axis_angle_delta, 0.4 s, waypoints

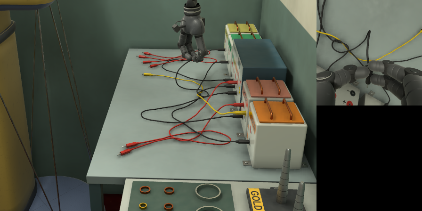R 662 -76 103, 6 4 -100, -54 84 0, 0, tips 0 -11 159, 15 7 158, -15 13 160. Base. Camera 604 -1704 682, -4 90 -43, 100 5 0

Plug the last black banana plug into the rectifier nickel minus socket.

position: 6.6 3.0 -3.6; rotation: -0.01 -0.02 -1.00 28.8; thumb: 0.0 2.1 -1.6; index: 0.0 -1.4 -0.9; middle: 0.0 -2.0 -1.1
base: 0.0 0.0 0.0
